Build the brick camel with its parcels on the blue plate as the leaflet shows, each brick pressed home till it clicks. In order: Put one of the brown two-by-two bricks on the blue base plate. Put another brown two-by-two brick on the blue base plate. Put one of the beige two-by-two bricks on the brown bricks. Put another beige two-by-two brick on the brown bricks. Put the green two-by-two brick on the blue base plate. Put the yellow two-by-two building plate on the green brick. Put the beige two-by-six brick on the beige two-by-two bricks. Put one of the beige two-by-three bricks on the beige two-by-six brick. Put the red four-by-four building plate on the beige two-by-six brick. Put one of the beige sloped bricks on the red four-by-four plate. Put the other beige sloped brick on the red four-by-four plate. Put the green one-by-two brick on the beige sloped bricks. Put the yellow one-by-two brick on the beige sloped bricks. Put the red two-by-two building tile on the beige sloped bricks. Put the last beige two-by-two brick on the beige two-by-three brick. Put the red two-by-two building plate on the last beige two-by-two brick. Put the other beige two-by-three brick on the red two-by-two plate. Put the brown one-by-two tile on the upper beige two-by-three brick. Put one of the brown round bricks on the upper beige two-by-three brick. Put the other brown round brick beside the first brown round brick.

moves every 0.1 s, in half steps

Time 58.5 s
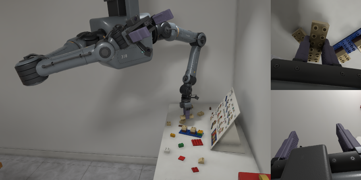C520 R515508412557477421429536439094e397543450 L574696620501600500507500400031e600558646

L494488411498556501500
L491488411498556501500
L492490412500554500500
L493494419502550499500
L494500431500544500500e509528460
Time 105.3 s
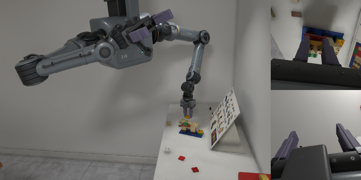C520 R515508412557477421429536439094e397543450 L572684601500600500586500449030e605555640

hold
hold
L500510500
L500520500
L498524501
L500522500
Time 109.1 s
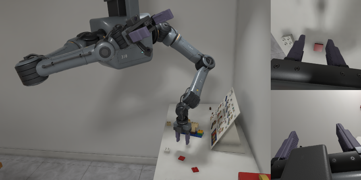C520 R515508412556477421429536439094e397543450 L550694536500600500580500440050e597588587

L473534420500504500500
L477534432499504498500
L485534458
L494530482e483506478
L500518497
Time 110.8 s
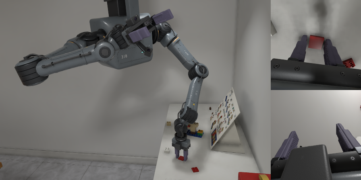C520 R515508412557477421429536439094e397543450 L546711523500600500581500441041e583596572

L501500502500500500460
hold
hold
hold
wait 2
L501482502
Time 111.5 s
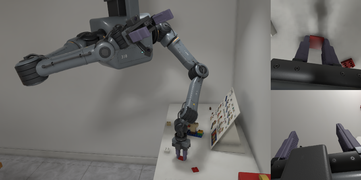C520 R515508412557477421429536439094e397543450 L546711523500600500581500441031e583596572

L503464508
L511454530
L518450559500498500500
L524456580500496500500
L527464590e551466575
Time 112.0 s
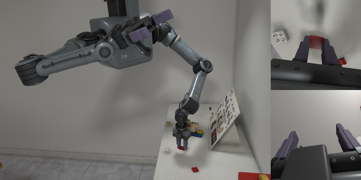C520 R515508412557477421429536439094e397543450 L550699535501600500582499442031e593591584

L528468595501496502500
L529470596501496502500
L529472596500496500500
L526474596
L526474596500498500500
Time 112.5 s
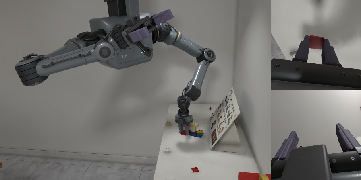C520 R515508412557477421429536439094e397543450 L558691561500600500583500445031e604580608

L528472595500496500500
L529472596
L530474593500498500500e507434578
L529480589500496500500
L525488577
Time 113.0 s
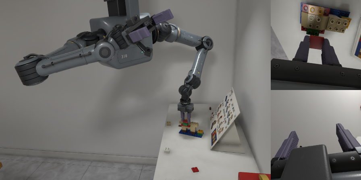C520 R515508412557477421429536439094e397543450 L566683587500600500585500448031e607563630

L515506552
L506520524
L502516506
hold
hold
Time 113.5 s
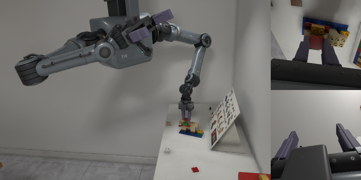C520 R515508412557477421429536439094e397543450 L568686595500600500585500448031e606560635

hold
hold
hold
L500506500500498500500
L499510498
L499510498
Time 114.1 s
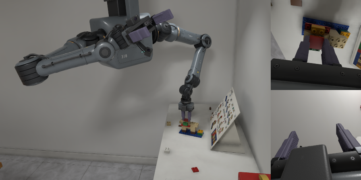C520 R515508412557477421429536439094e397543450 L568687594500600500586500449031e606561634

L500510500
L500510500
L500512500
L500512500
hold
L500508500
hold
L500508500500500500510
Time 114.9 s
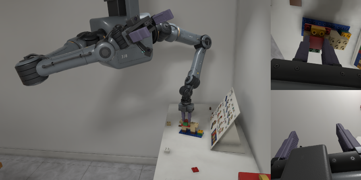C520 R515509412557477421429536439094e397543450 L568688594500600500586500448031e606562633

L500504500500500500506
L500502500500500500512
L500500500
hold
hold
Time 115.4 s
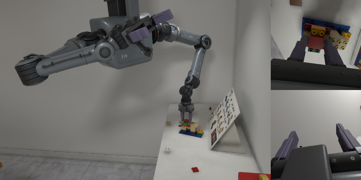C520 R515508412557477421429536439094e397543450 L568688594500600500586500448043e606562633

L500498500
L498482501
L495468506500504500507
L478466527500524500500
L460474549500544500500
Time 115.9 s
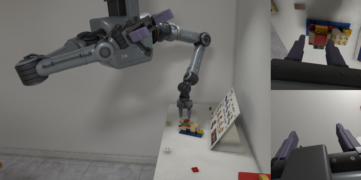C520 R515508412557477421429536439094e397543450 L565682598500600500578500438050e606558637

L445490563500554500500
L440506567500558500500
L442524565500560500500
L445536563500560500500e489538493
L448548561500560500500e489550483
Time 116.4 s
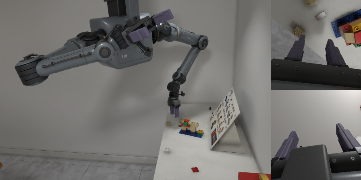C520 R515508412557477421429536439094e397543450 L549687617500600500534500406050e602561640

L453554554500558500500e480556490
L457556549500556500500e472558494
L465554540498548501500
L480546523498534501500
L493534508500518500500
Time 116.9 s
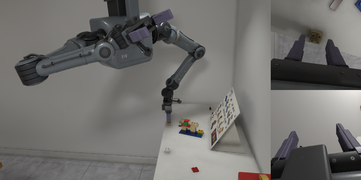C520 R515508412557477421429536439094e397543450 L541702627500600500492500400050e596576637

L498518504
hold
L500500500500500500500
hold
L500502500500502500500
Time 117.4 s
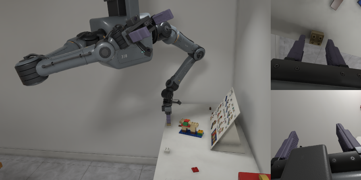C520 R515508412557477421429536439094e397543450 L540703627500600500490500400050e596578636

L500514500500506500500
L497528500500510500491
L496532498500508500500
L498530497
L499518498
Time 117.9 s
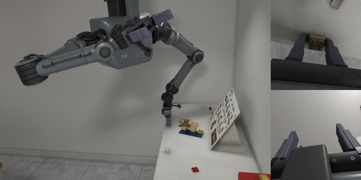C520 R515508412557477421429536439094e397543450 L540710627500600500485500401041e593583634

hold
hold
L501500502500500500460
hold
L500500500
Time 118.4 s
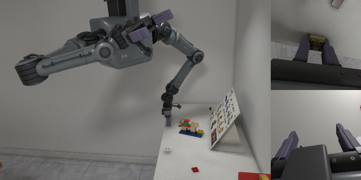C520 R515508412557477421429536439094e397543450 L540710627500600500485500401031e593583633

hold
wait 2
L502482499
L505462496500502500500e511470524
L521446484500506500500e519452528
L534434469500512500500e530438519
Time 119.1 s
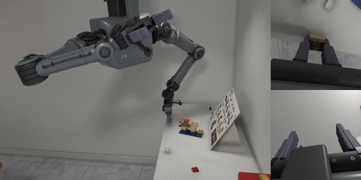C520 R515508412557477421429536439094e397543450 L543701624500600500481500402031e596577637

L547430453500516500500
L555434447500516500500
L560440443500516500500
L565448440500518500500
L568458434500518500500
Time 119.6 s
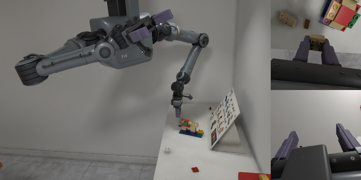C520 R515508412557477421429536439094e397543450 L559684609500600500465500406031e603559641

L570466433500516500500
L571480432500516500500
L573492431501516502500
L570502433501516502500
L559510442500514500500
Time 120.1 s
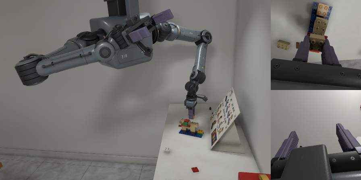C520 R515508412557477421429536439094e397543450 L578681590499600500451500413031e607555636

L536522465500510500500
L515528486e506516475
L503518498
hold
hold
hold
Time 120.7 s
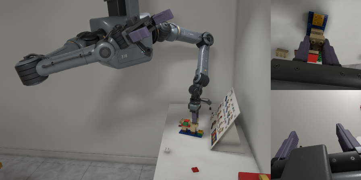C520 R515508412557477421429536439094e397543450 L581685587499600500449500414031e608558631

hold
hold
L500508500
L500516500
L500514500
L500510500
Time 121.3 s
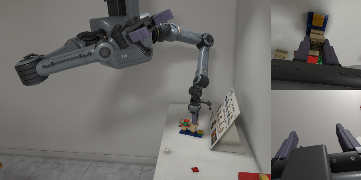C520 R515508412557477421429536439094e397543450 L581688587499600500449500414031e608560630

L500506500
L500506500
L500506500
L500504500
L500504500
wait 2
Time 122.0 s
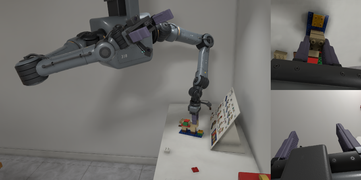C520 R515508412557477421429536439094e397543450 L581689587499600500449500414031e608561629

L500508500
L500512500
L500512500
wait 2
L500504500500500500510
L500502500500500500512
L500500500
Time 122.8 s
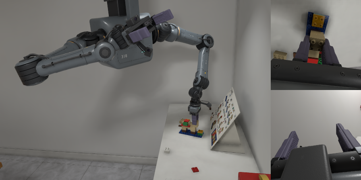C520 R515509412557477421429536439094e397543450 L581690587499600500449500414031e608561629

hold
hold
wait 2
L500498500
L500482497
L499464488500498500507
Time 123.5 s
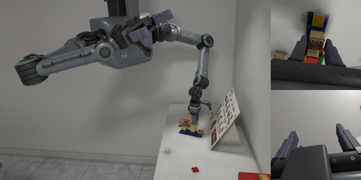C520 R515508412557477421429536439094e397543450 L581688586499600500449500414043e608560629

L492454461499492498500
L483456429500484500500
L476468404500480500500
L475484396500478500500
L475500396500478500500
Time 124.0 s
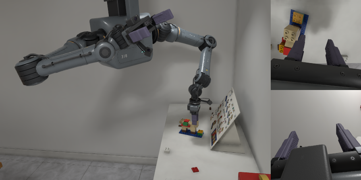C520 R515508412557477421429536439094e397543450 L576678567499600499462499408050e610564619

L475512396502478499500e497548398
L475522396502478499500e489548395
L475528396500478500500e479548402
L474532398500478500500
L474532398500478500500
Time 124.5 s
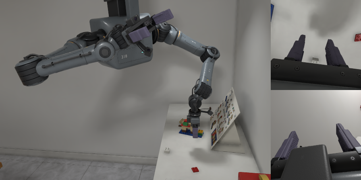C520 R515508412556477421429536439094e397543450 L569685538500600500482500402050e605578592

L474532398500478500500
L475534400500478500500
L474534398500478500500
L475534400500478500500
L476536404499480498500
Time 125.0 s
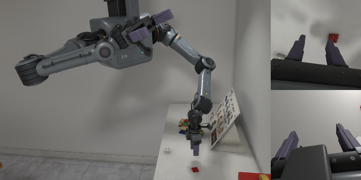C520 R515508412556477421429536439094e397543450 L562694510499600501504501400050e590587567

L481538416499482498500
L487538444499486498500
L496534475499492498500
L502522496
L503508500
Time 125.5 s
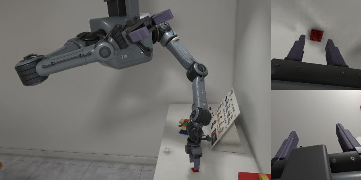C520 R515508412557477421429536439094e397543450 L558703497500600500515500401050e577591555

L502500499
hold
L501502502
L500516500500502500500
L500530500500504500491
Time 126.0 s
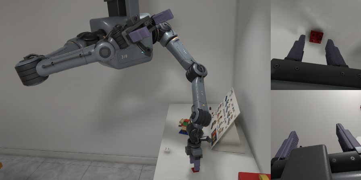C520 R515508412557477421429536439094e397543450 L558706497500600500513500401050e576592555

L499534498500504500500
L500530500
L500518500
hold
hold
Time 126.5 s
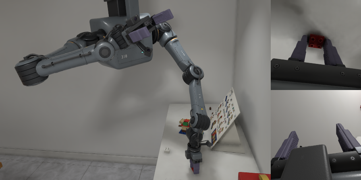C520 R515508412557477421429536439094e397543450 L558711497500600500512500401041e570593553

L500500500500500500460
hold
hold
hold
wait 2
L501482502
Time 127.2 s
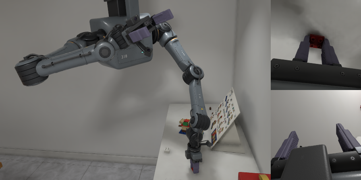C520 R515508412557477421429536439094e397543450 L558710497500600500512500401031e570593553

L503462510500502500500
L512452539500510500500
L517450568500516500500e582476563
L522456590500520500500
L523464598501520502500
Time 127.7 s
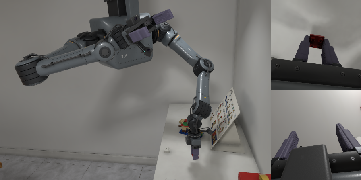C520 R515508412557477421429536439094e397543450 L562698512501600499499499400031e589588567

L524472606501520502500
L525474604501522502500
L524474603500522500500
L526472602500522500500
L524474603501520502500
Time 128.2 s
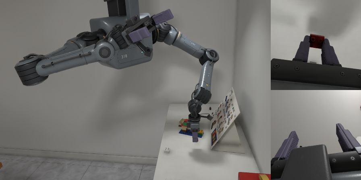C520 R515508412557477421429536439094e397543450 L570690541500600500479500402031e604580591

L524474603501520502500
L524474603500522500500
L526472602500522500500
L526474602500520500500e513442586
L526474602500520500500
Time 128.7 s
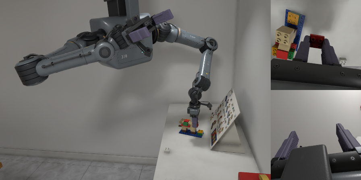C520 R515508412557477421429536439094e397543450 L577682570500600500460500408031e610566616

L523478598500520500500
L522486590500518500500
L514504560500514500500
L508520529
L503518508500502500500
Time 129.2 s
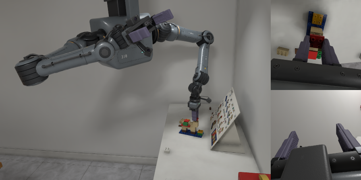C520 R515508412557477421429536439094e397543450 L581682586500600500449500414031e609556632

hold
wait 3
L500500500
hold
L500504500
L500510500
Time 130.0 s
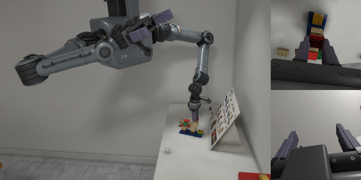C520 R515508412557477421429536439094e397543450 L581683587500600500449500414031e609557631

L500510500
L500506500
L500504500
L500504500
L500504500
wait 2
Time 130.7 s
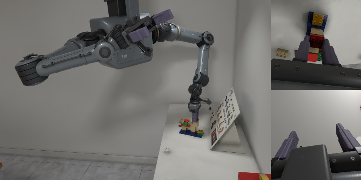C520 R515508412557477421429536439094e397543450 L581684587500600500449500414031e609558631

L500510500
L500514500
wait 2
L500504500500500500510
L500502500500500500512
L500500500
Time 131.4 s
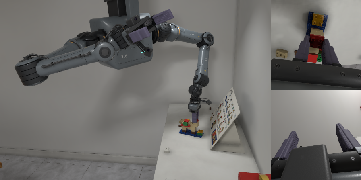C520 R515509412557477421429536439094e397543450 L581685587500600500449500414031e609558630

hold
hold
L500498500
L500482503
L497466510500494500507
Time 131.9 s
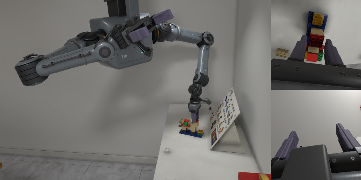C520 R515508412557477421429536439094e397543450 L581684587500600500449500414043e609557631

L493466533500474500500
L484474558500454500500
L479488577502442499500
L477502581500438500500
L477516578500438500500
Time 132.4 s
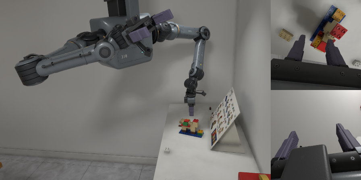C520 R515508412557477421429536439094e397543450 L577678603500600500489500401050e605549643

L479526577500438500500
L481536573500438500500
L481544570500440500500
L482550565500440500500
L482554562500440500500
